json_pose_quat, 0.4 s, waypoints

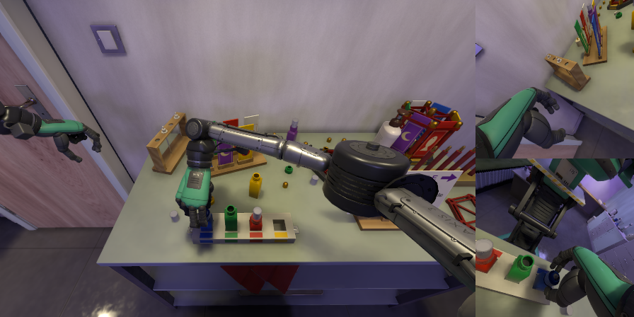R 378 87 901, -1 0 -100, -98 18 1, 36, tips 15 21 124, 23 72 125, 7 72 125, -10 40 66, -21 39 60. L 543 459 967, 1 0 -100, -86 50 -1, 38, tips 15 -20 125, 23 -74 125, 6 -73 125, -10 -40 66, -21 -39 60. Base. Head 0 40. Camera 114 0 1362, 72 0 -70, 0 -100 0
{"right": {"position": [0.378, 0.087, 0.901], "rotation": [0.003, 0.641, -0.767, -0.001], "gripper": 0.036, "thumb": [0.015, 0.021, 0.124], "index": [0.023, 0.072, 0.125], "middle": [0.007, 0.072, 0.125], "ring": [-0.010, 0.040, 0.066], "little": [-0.021, 0.039, 0.060]}, "left": {"position": [0.543, 0.459, 0.967], "rotation": [0.005, -0.498, 0.867, -0.003], "gripper": 0.038, "thumb": [0.015, -0.020, 0.125], "index": [0.023, -0.074, 0.125], "middle": [0.006, -0.073, 0.125], "ring": [-0.010, -0.040, 0.066], "little": [-0.021, -0.039, 0.060]}, "base": [0.000, 0.000, 0.000], "head": [0.000, 0.705]}

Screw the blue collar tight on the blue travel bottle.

{"right": {"position": [0.380, 0.087, 0.901], "rotation": [0.003, 0.638, -0.770, -0.001], "gripper": 0.026, "thumb": [0.015, 0.026, 0.124], "index": [0.023, 0.066, 0.125], "middle": [0.007, 0.068, 0.125], "ring": [-0.010, 0.039, 0.066]}, "left": {"thumb": [0.015, -0.021, 0.125], "middle": [0.006, -0.073, 0.126]}}
